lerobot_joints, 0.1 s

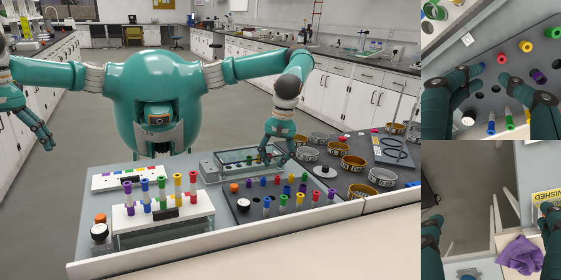R joints 117 76 -66 82 101 -107 -54, 553 -316 237, 1 0 -100, 0 100 0, 126, tips 0 -75 146, 12 74 147, -12 74 147. L joints 118 93 -93 104 -73 81 96, 483 356 105, -3 -6 -100, 46 88 -6, 20, tips 0 19 146, 12 -18 147, -12 -18 147. Torso joints 389. Camera 1217 45 527, -90 14 -41, 15 99 1
{"right_j1.pos": 117.1, "right_j2.pos": 76.3, "right_j3.pos": -65.7, "right_j4.pos": 82.4, "right_j5.pos": 101.5, "right_j6.pos": -107.3, "right_j7.pos": -54.5, "right_grip.pos": 100, "right_thumb_x.pos": 0.0, "right_thumb_y.pos": -74.9, "right_thumb_z.pos": 145.6, "right_index_x.pos": 11.5, "right_index_y.pos": 73.6, "right_index_z.pos": 146.7, "right_middle_x.pos": -11.5, "right_middle_y.pos": 73.6, "right_middle_z.pos": 146.7, "left_j1.pos": 118.2, "left_j2.pos": 93.3, "left_j3.pos": -92.7, "left_j4.pos": 103.9, "left_j5.pos": -72.5, "left_j6.pos": 81.0, "left_j7.pos": 95.9, "left_grip.pos": 16, "left_thumb_x.pos": 0.0, "left_thumb_y.pos": 18.7, "left_thumb_z.pos": 145.5, "left_index_x.pos": 11.5, "left_index_y.pos": -18.1, "left_index_z.pos": 147.1, "left_middle_x.pos": -11.5, "left_middle_y.pos": -18.3, "left_middle_z.pos": 146.9, "t1.pos": 389.0}

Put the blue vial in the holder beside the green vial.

{"right_j1.pos": 117.0, "right_j2.pos": 76.3, "right_j3.pos": -65.7, "right_j4.pos": 82.3, "right_j5.pos": 101.5, "right_j6.pos": -107.3, "right_j7.pos": -54.5, "right_grip.pos": 100, "right_thumb_x.pos": 0.0, "right_thumb_y.pos": -74.9, "right_thumb_z.pos": 145.6, "right_index_x.pos": 11.5, "right_index_y.pos": 73.6, "right_index_z.pos": 146.8, "right_middle_x.pos": -11.5, "right_middle_y.pos": 73.6, "right_middle_z.pos": 146.8, "left_j1.pos": 115.9, "left_j2.pos": 86.8, "left_j3.pos": -92.2, "left_j4.pos": 91.0, "left_j5.pos": -73.2, "left_j6.pos": 81.2, "left_j7.pos": 90.5, "left_grip.pos": 16, "left_thumb_x.pos": 0.0, "left_thumb_y.pos": 17.9, "left_thumb_z.pos": 145.4, "left_index_x.pos": 11.5, "left_index_y.pos": -18.3, "left_index_z.pos": 147.1, "left_middle_x.pos": -11.5, "left_middle_y.pos": -17.8, "left_middle_z.pos": 146.8, "t1.pos": 389.0}
